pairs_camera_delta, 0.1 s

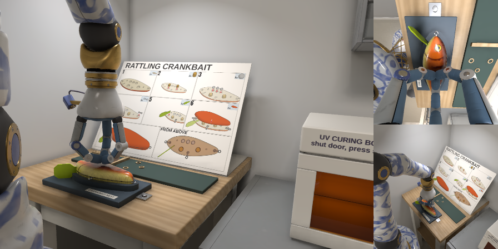R -169 75 554, -4 99 17, 83 -6 55, 0, tips 0 -8 133, 7 3 134, -6 3 134. Camera 229, 4 -98 -18

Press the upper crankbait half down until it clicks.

position x=+0 y=+4 z=+1 thumb thumb_x=+0 thumb_y=+3 thumb_z=-2 index index_x=-6 index_y=-2 index_z=-4 middle middle_x=+6 middle_y=-3 middle_z=-4
